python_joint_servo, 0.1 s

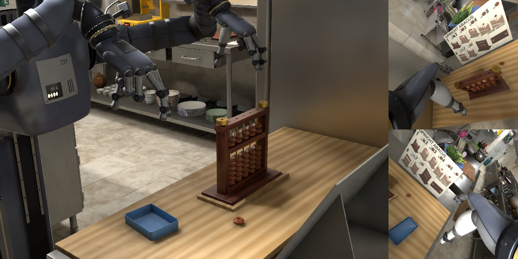R joints 98 48 -66 106 72 -96 53, 554 -206 336, 0 0 -100, 100 0 0, 96, tips 15 -12 123, 24 105 124, 6 106 125, -10 40 66, -21 39 60. L joints 97 49 -65 106 72 -97 52, 552 215 336, 0 0 -100, -100 -1 0, 96, tips 15 12 123, 24 -105 124, 6 -106 125, -10 -40 66, -21 -39 60. Torso joints 647. Base. Camera 1115 -918 614, -50 80 -34, 86 52 -3
right.servo_j([1.708, 0.831, -1.152, 1.844, 1.255, -1.682, 0.922])
right.gripper.move(0.096)
right.move_thumb(0.015, -0.012, 0.123)
right.move_index(0.024, 0.105, 0.124)
right.move_middle(0.006, 0.106, 0.125)
right.move_ring(-0.010, 0.040, 0.066)
right.move_little(-0.021, 0.039, 0.060)
left.servo_j([1.697, 0.847, -1.132, 1.849, 1.254, -1.695, 0.915])
left.gripper.move(0.096)
left.move_thumb(0.015, 0.012, 0.123)
left.move_index(0.024, -0.105, 0.124)
left.move_middle(0.006, -0.106, 0.125)
left.move_ring(-0.010, -0.040, 0.066)
left.move_little(-0.021, -0.039, 0.060)
torso.move(0.647)
base.move(0.000, 0.000, 0.000)

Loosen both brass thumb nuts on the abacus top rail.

right.servo_j([1.710, 0.840, -1.148, 1.855, 1.259, -1.684, 0.926])
right.move_middle(0.005, 0.106, 0.125)
left.servo_j([1.700, 0.846, -1.130, 1.858, 1.256, -1.701, 0.922])
left.move_middle(0.005, -0.106, 0.125)
base.move(0.027, 0.001, 0.056)
